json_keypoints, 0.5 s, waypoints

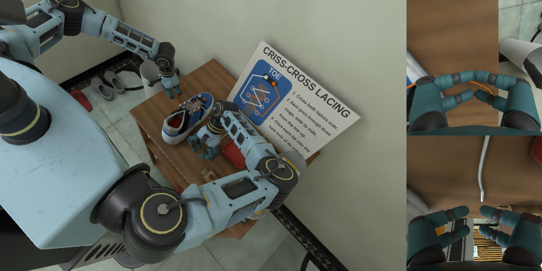R 348 -134 30, -52 2 -86, -4 -100 1, 14, tips 19 -15 109, 19 15 109, -19 15 109, -19 -15 109. L 494 149 25, 5 -2 -100, 33 94 0, 0, tips 19 6 108, 19 -7 108, -19 -8 109, -19 9 109. Base. Camera 87 -280 820, 38 21 -90, 63 -77 9
{"right": {"points": [409.6, -135.6, 132.5, 348.4, -116.9, 29.6, 347.0, -150.5, 29.8], "thumb": [18.6, -14.8, 108.9], "index": [18.6, 15.1, 109.0], "middle": [-18.6, 14.8, 109.3], "ring": [-18.6, -15.0, 108.8]}, "left": {"points": [487.6, 151.3, 145.2, 497.4, 158.5, 25.4, 490.8, 139.6, 25.4], "thumb": [18.6, 6.4, 108.3], "index": [18.6, -7.0, 108.2], "middle": [-18.6, -8.0, 109.0], "ring": [-18.6, 8.8, 109.0]}, "base": [0.0, 0.0, 0.000]}

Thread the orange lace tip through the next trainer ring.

{"right": {"points": [407.9, -133.5, 123.0, 347.8, -116.9, 19.1, 347.8, -150.5, 19.2], "thumb": [18.6, -14.7, 108.8], "index": [18.6, 15.2, 109.0], "middle": [-18.6, 14.9, 109.2], "ring": [-18.6, -14.2, 109.3]}, "left": {"points": [456.2, 152.5, 118.1, 455.3, 162.9, -1.9, 448.7, 143.9, -1.8], "thumb": [18.6, 5.4, 107.6], "index": [18.6, -5.4, 107.1], "middle": [-18.6, -5.1, 106.9], "ring": [-18.6, 5.9, 107.1]}}
